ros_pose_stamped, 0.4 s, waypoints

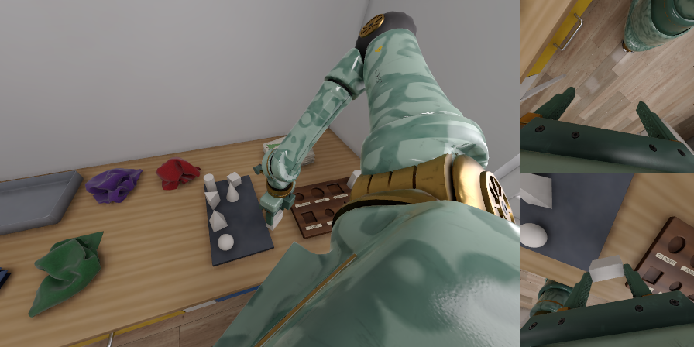R 280 -321 107, -1 1 -100, 8 -100 -1, 57. L 296 379 194, -1 0 -100, -100 3 1, 110. Base. Head -49 46. Camera 117 -61 601, 46 -52 -72, -75 -66 0
right_pose: {position: {x: 0.2800, y: -0.3210, z: 0.1072}, orientation: {x: -0.999, y: -0.040, z: 0.002, w: 0.006}}
right_gripper: {position: 0.0572}
left_pose: {position: {x: 0.2961, y: 0.3794, z: 0.1940}, orientation: {x: 0.697, y: -0.717, z: -0.002, w: 0.002}}
left_gripper: {position: 0.1100}
base: {forward: 0.0000, left: 0.0000, turn_left: 0.000}
head: {pan: -0.851, tilt: 0.800}

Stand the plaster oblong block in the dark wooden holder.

right_pose: {position: {x: 0.2591, y: -0.3989, z: 0.1056}, orientation: {x: -1.000, y: 0.031, z: 0.004, w: 0.001}}
right_gripper: {position: 0.0474}
left_pose: {position: {x: 0.2961, y: 0.3795, z: 0.1940}, orientation: {x: 0.697, y: -0.717, z: -0.002, w: 0.002}}
base: {forward: 0.0000, left: 0.0001, turn_left: 0.000}
